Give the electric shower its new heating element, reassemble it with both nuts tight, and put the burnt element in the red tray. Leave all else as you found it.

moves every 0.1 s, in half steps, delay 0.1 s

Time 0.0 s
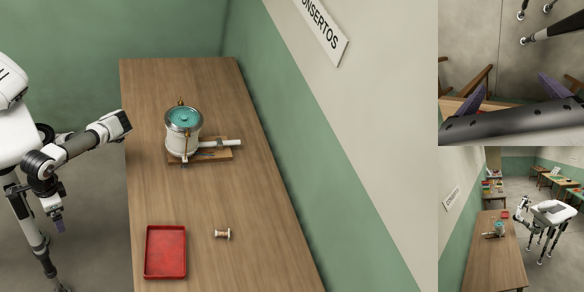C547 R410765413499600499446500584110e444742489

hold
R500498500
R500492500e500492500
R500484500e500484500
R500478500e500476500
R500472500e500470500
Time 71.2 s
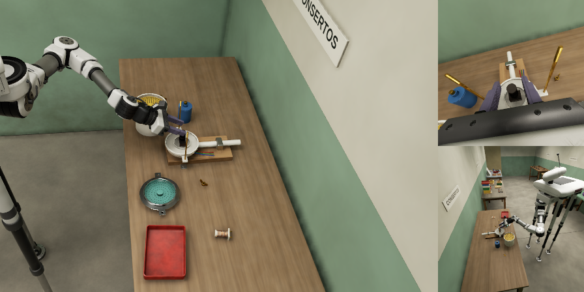C547 R501764514585550518521500402044e386728565

R505518507e469636466
R504518508e469632459
Re483570473
hold
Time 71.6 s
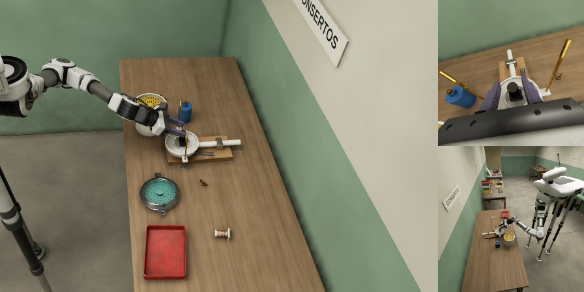C547 R502767516584551518521500402044e381748560

hold
hold
R500500500
Re502504501
R500498500e503506503
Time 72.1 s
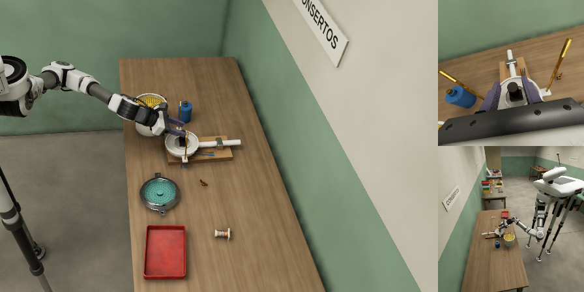C547 R502767516584551518521500402044e380750559

Re506510505
Re508512506
Re509516508
Re509516508
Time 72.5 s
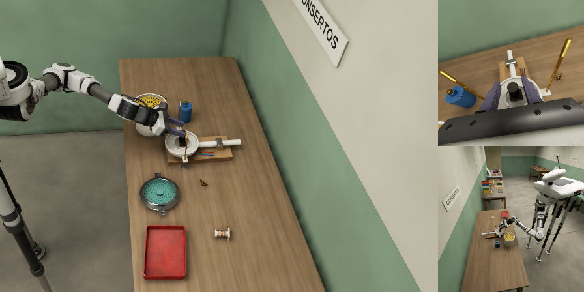C547 R502767516584551518521500402044e382753560

Re509516508
R500500500e509514508
Re508514506
R500500500e506512505
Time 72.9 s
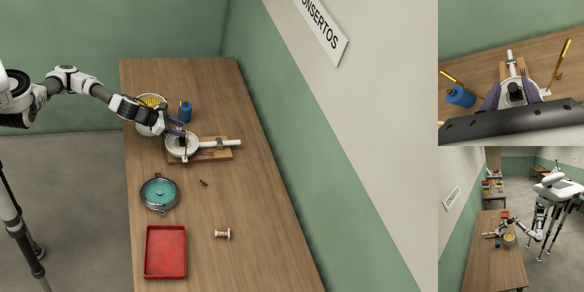C547 R502767516584550518521500402044e384756561

R500502500e505508504
hold
hold
hold
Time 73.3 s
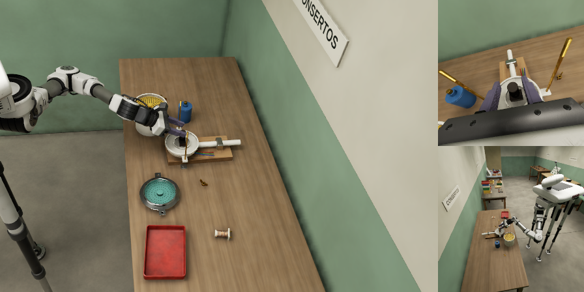C547 R502767516584550518521500402044e385757562

hold
R500518500501500498460
R500534500500500497460
R500536500498500499460
R500530500500500500500
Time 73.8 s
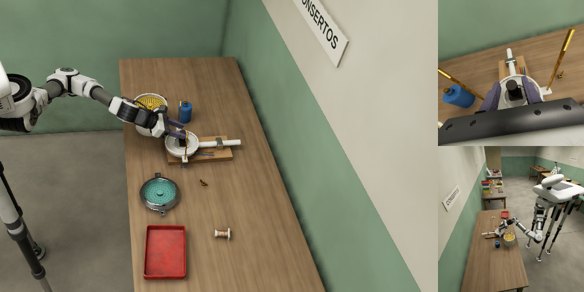C547 R502771516585550518521500402044e383760561

R500518497500500500460
R500506500500500500473
hold
R500504500
